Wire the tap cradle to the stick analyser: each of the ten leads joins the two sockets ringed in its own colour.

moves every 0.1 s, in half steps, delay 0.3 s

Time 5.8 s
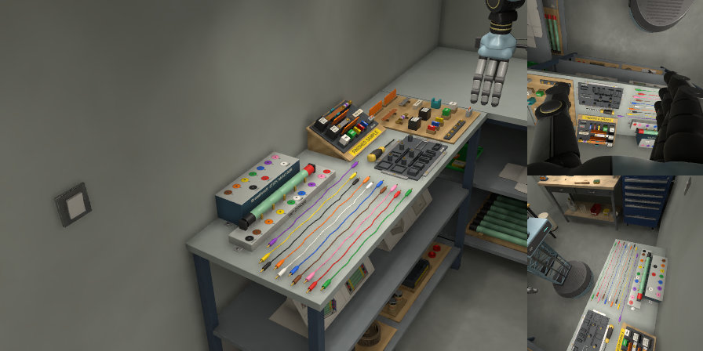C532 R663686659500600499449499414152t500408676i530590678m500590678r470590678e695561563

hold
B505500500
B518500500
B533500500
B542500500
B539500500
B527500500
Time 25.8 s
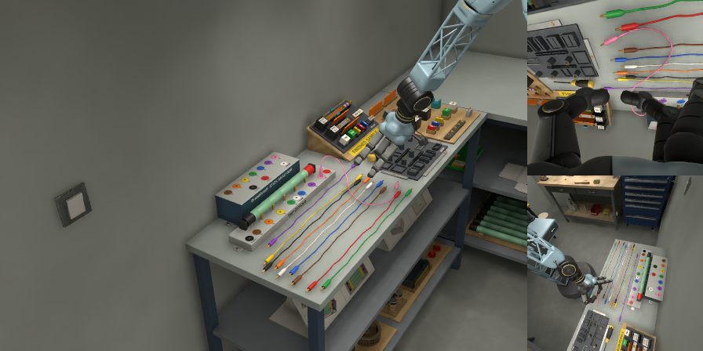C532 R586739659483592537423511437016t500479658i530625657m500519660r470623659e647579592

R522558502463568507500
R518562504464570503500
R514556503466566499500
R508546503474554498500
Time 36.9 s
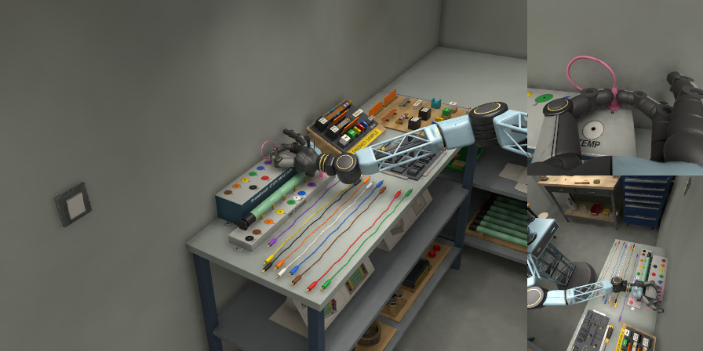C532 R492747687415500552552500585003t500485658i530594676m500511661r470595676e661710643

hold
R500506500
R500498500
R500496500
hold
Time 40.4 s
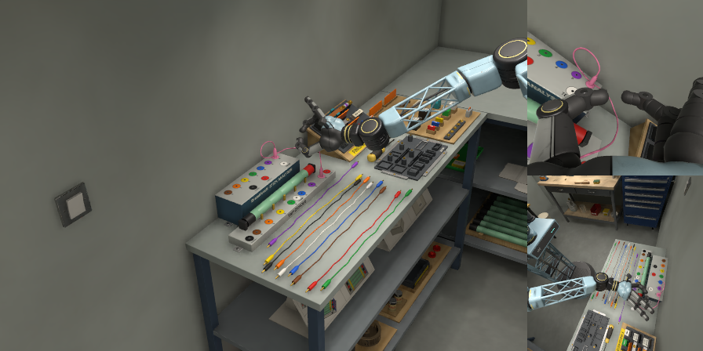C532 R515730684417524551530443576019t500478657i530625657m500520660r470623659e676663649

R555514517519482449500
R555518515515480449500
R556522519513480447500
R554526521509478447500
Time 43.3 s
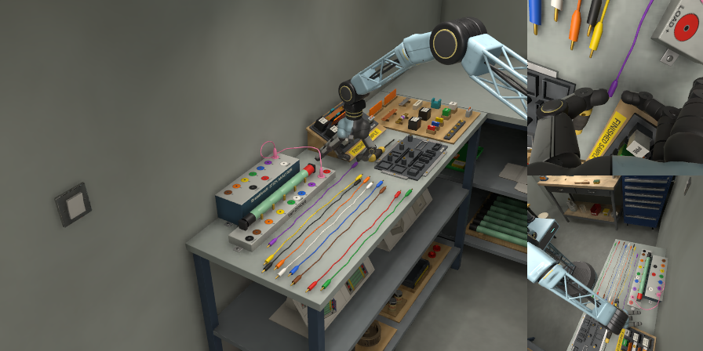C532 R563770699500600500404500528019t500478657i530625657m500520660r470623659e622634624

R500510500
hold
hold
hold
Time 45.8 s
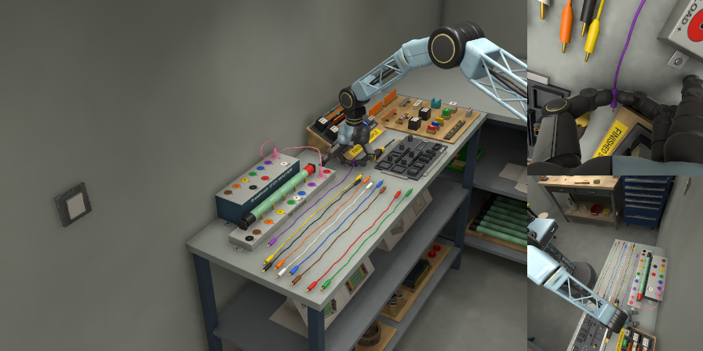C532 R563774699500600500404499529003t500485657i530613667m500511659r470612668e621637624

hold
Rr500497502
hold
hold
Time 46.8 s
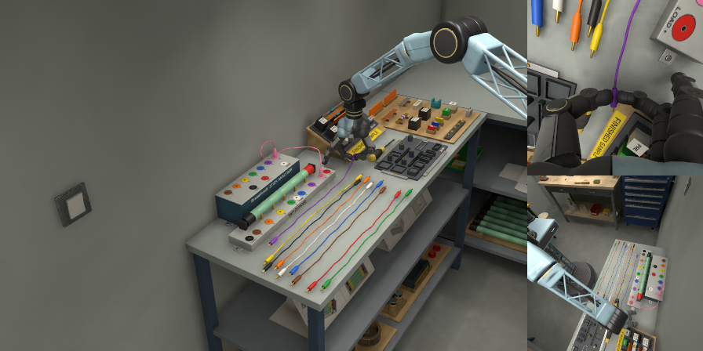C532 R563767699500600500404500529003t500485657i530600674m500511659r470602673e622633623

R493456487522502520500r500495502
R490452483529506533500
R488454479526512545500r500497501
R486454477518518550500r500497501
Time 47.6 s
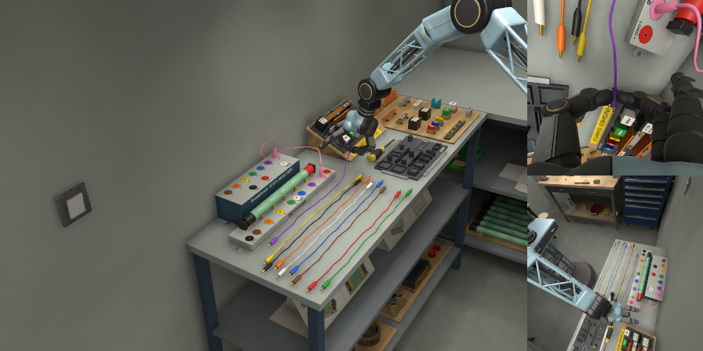C532 R559755695472593522412465533003t500485657i530600675m500511659r470596676e634610617

R472466473488532547500
R468468471486532547500
R467470469484534547500
R467470469482534545500
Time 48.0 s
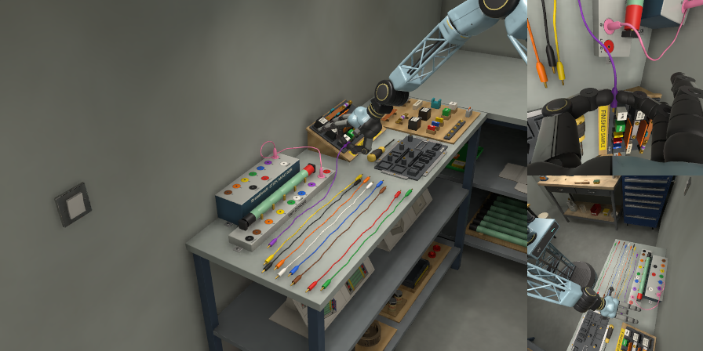C532 R554747690448580529437441550003t500485657i530600675m500511659r470595676e653607623

R465472469482534545500
R461476466482534545500
R461480466484536545500
R459482464484536545500
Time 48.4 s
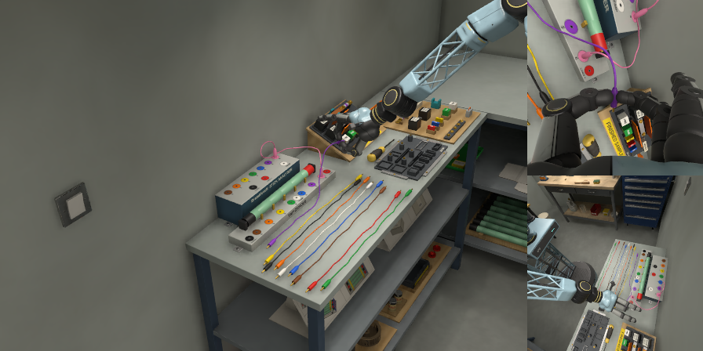C532 R547740684434566536471433568003t500485657i530600675m500511659r470595676e671613632

R457488460484536545500e524616546
R455494462486538545500e506626545
R455502462488538543500e479622536
R453510460490538543500e457620528
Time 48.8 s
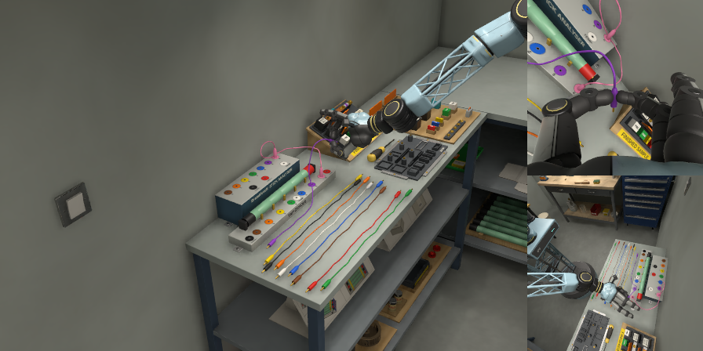C532 R539735677428550547509439578003t500485657i530600675m500511659r470595676e680628640

R455520462490538543500e430610516
R461532468492538543500e415602506
R466540473496538544500e414616500
R472548475498538542500
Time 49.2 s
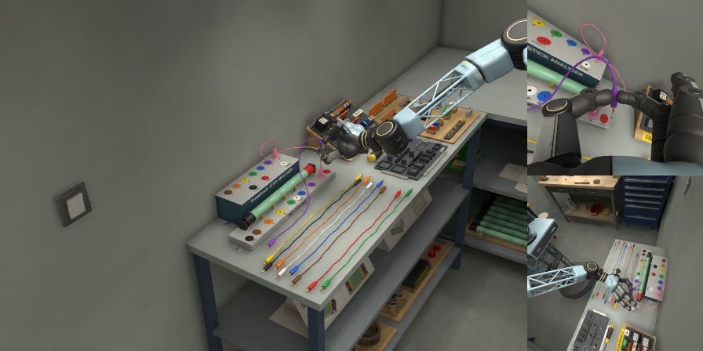C532 R531734670430534562546454576003t500485657i530600675m500511659r470595676e677651647

R478554480498538542500
R479558484500538542500
R485556489503536538500
R491550491505530531500
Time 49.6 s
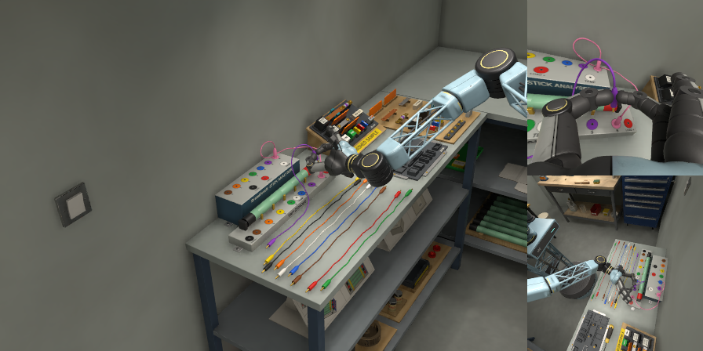C532 R525741665441519578574475562003t500485657i530600675m500511659r470595676e661673648

R496540496504520520500
R498534498
R500524500
R500512500
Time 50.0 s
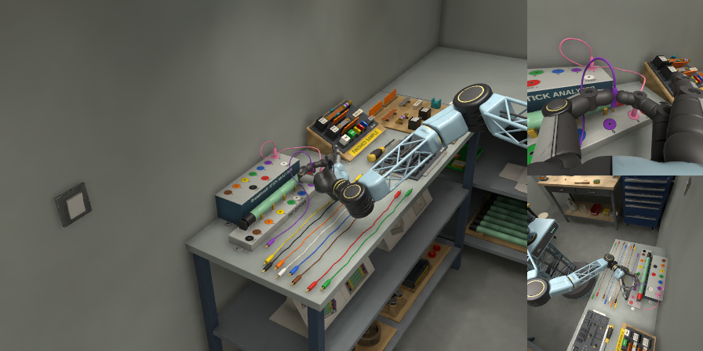C532 R522751663458505591591496542003t500485657i530600675m500511659r470595676e647697642

hold
R500502500500500500500
hold
hold
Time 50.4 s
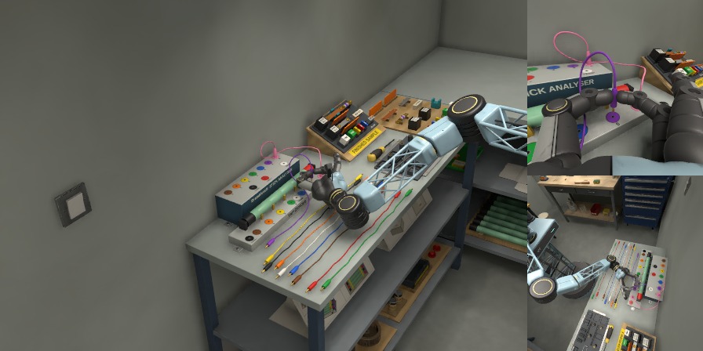C532 R522756663462503592592500538003t500485657i530600675m500511659r470595676e644702640

hold
R498506500e502512498
R498512502
R500514500
R500512500
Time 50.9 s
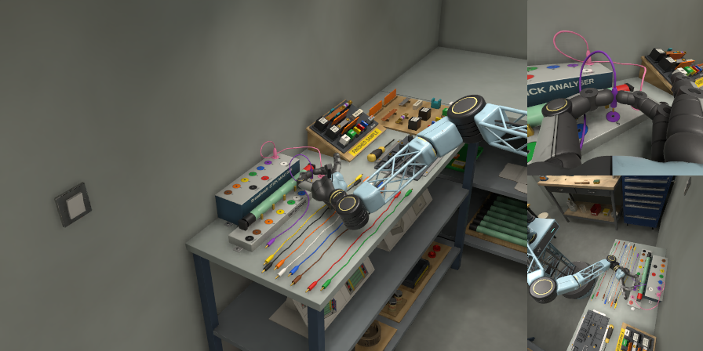C532 R522756663462503592592500538003t500485657i530600675m500511659r470595676e644703640

R500510498
R500510500
R500506500
R500506500
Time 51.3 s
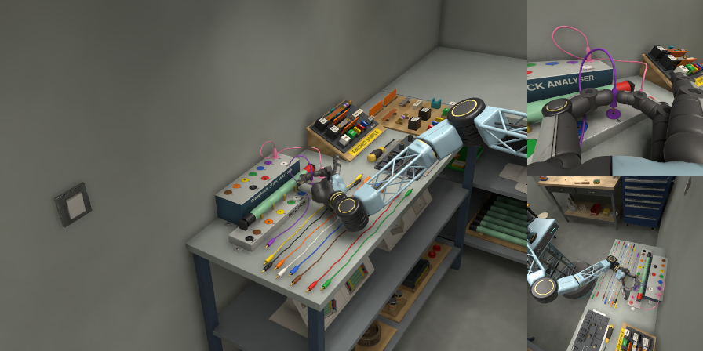C532 R522758663462503592592500538003t500485657i530600675m500511659r470595676e644705640

R500504500
hold
Rt500518489m500472480
hold
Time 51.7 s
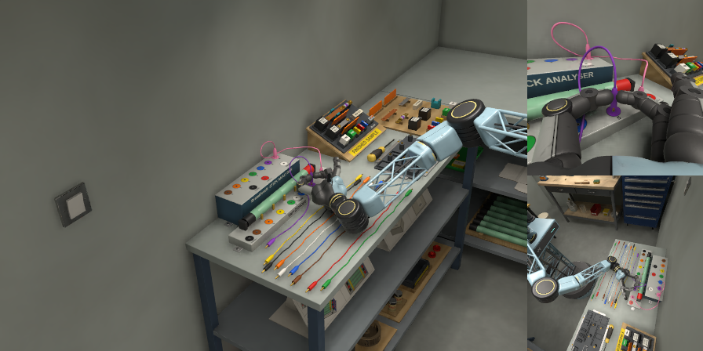C532 R522760663462503592592500538003t500485657i530600675m500511659r470595676e644706639

hold
R500504500
R500510500
R500518500
R500522500
R500522500
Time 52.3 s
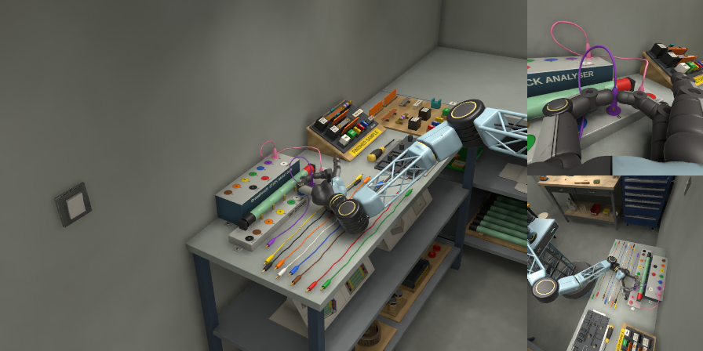C532 R522760663462503592592500538003t500485657i530600675m500512660r470595676e644706639

R500524500500500500500
hold
hold
hold
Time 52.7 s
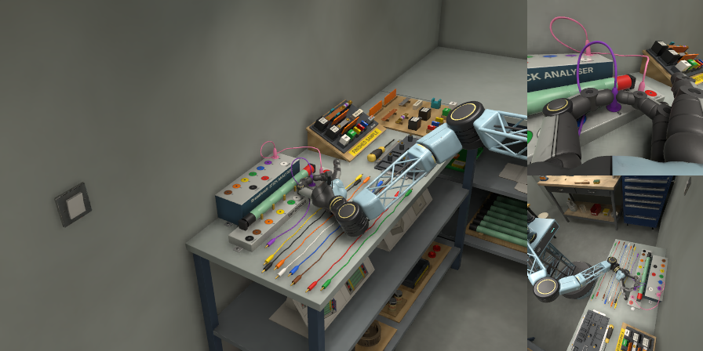C532 R522763663462503592592500538002t500486657i530600675m500512660r470595676e643708639

hold
hold
R500506500
R500498500
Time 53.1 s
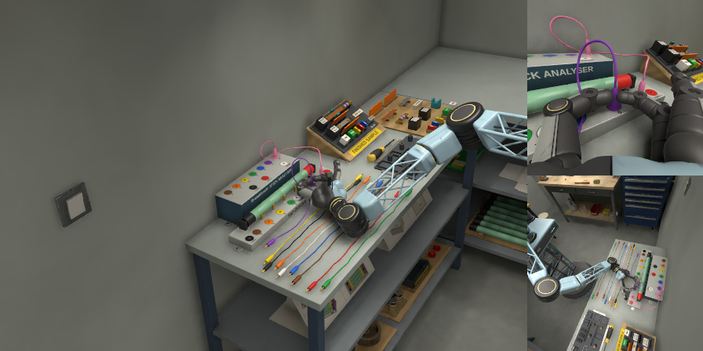C532 R522763663462502592592500538002t500486657i530600675m500512660r470595676e643708639

R500496502
hold
hold
Rt500515490i500502499m500474482r500503499
R500498500t500507495i500511493m500486491r500513493
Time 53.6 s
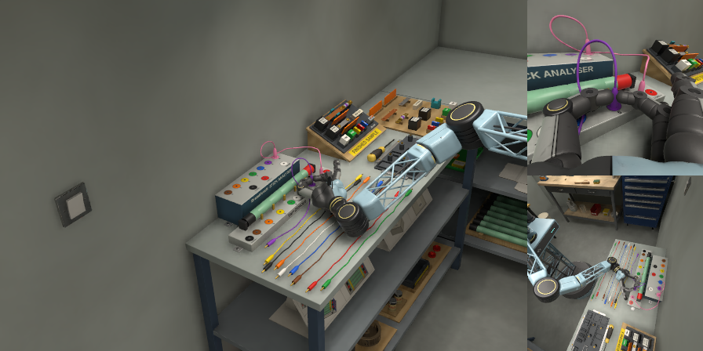C532 R522763663462503592592500538002t500486657i530600675m500512660r470595676e644707639

Rt500497500i500515491m500502499r500521488
Rt500493501i500520485m500507500r500522486
Rt500493501i500516488m500508501r500518487
Rt500494501m500507501
Rt500497500m500503500
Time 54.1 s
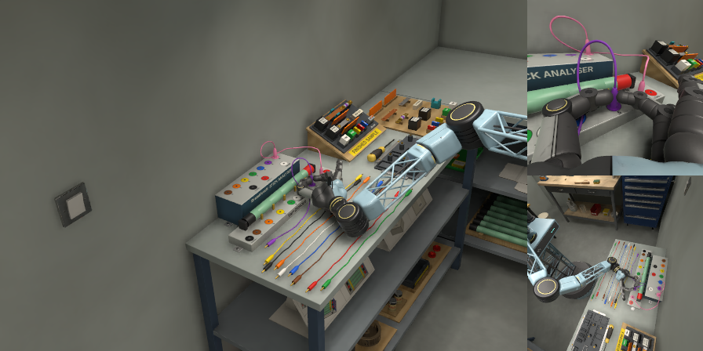C532 R522763663462503592592500538005t500484657i530612667m500513659r470611668e643707639

Rt500499500
R500502500m500499500
Rt500501500
R500502500
hold
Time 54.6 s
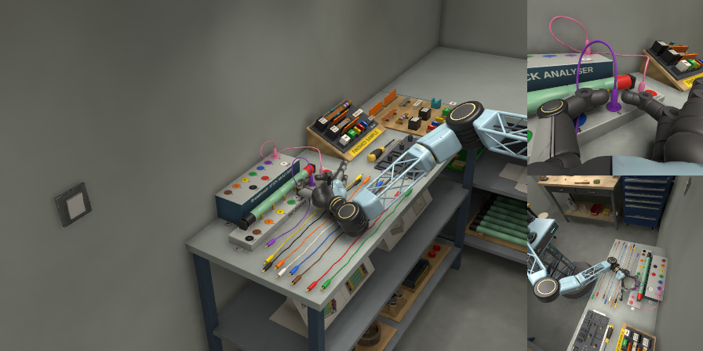C532 R522763663462503592592500538018t500478658i530624657m500520660r470624657e643707639

R503500492
R505500484
R510492475
R513482471
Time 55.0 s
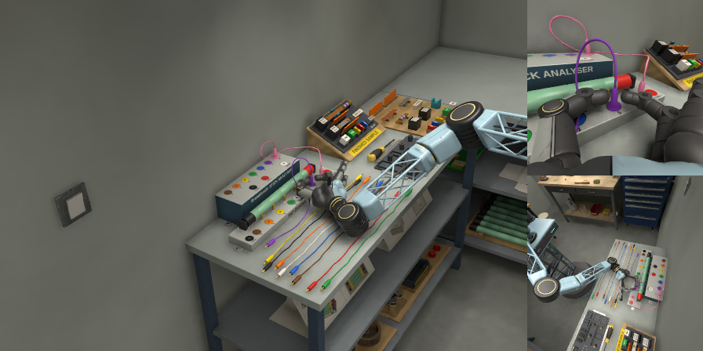C532 R522763663462503592592500538016t500479657i530624657m500519660r470624657e643707639

R511470467492500501500
R507460468478500504500
R499454466461500509500e535494513
R493456463447502511500e535506509
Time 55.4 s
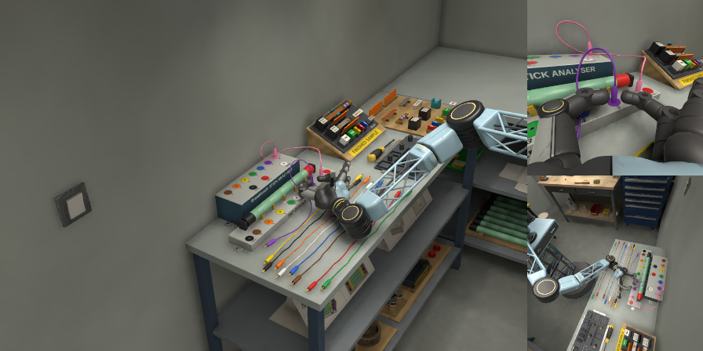C532 R524761658462503592592500538016t500479657i530624657m500519660r470624657e644707639

R486460459440506515500e528518505
R482464458438510516500
R478470456438512516500e492508495
R476472456440516519500e482492496
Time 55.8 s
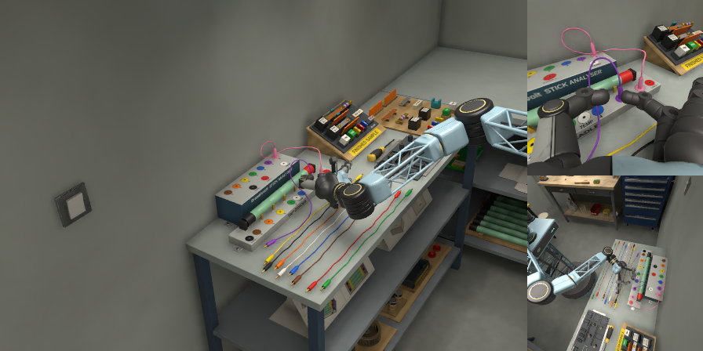C532 R524752650462528588592517535016t500479657i530624657m500519660r470624657e650706641

R474474455442522519500e471498491
R472480455444526519500e463494489
R470482455446530517500e457500484
R470482455448534517500e456510480
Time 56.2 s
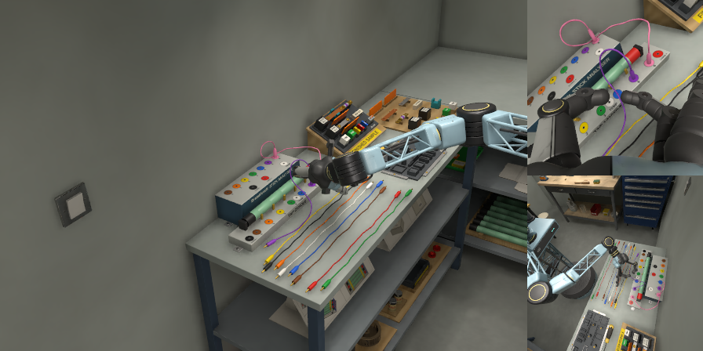C532 R520747641464558573591540513016t500479657i530624657m500519660r470624657e649707641

R470488455450538516500e455502482
R468490457452542516500e452500480
R468490455455544514500
R468496455457546512500e452510474
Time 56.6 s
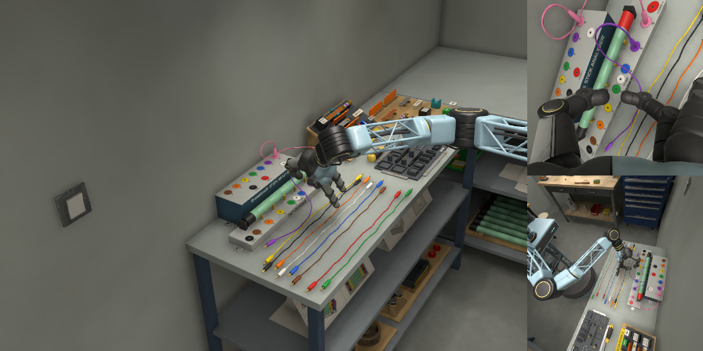C532 R514744631470579554584549475016t500479657i530625657m500519660r470624657e641708638

R468498455459548510500e459472486
R468496457463550509500e459462488
R468498457465552509500e457472484
R468504455465554507500e458482480
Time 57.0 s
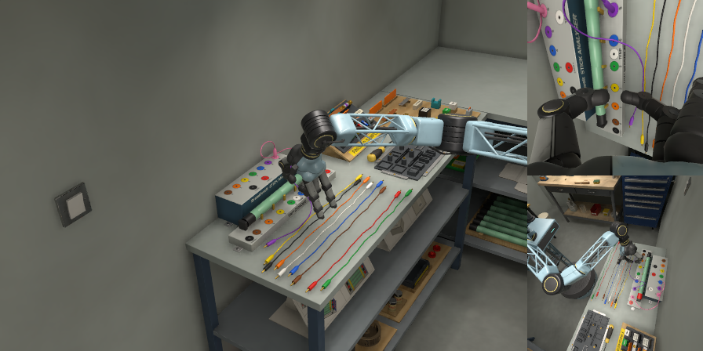C532 R507743621477591535565542436016t500479657i530625657m500519660r470624657e631710633

R468506457467556505500
R468510457470558503500e458496474
R468518457472558501500e462494476
R468518459474558500500
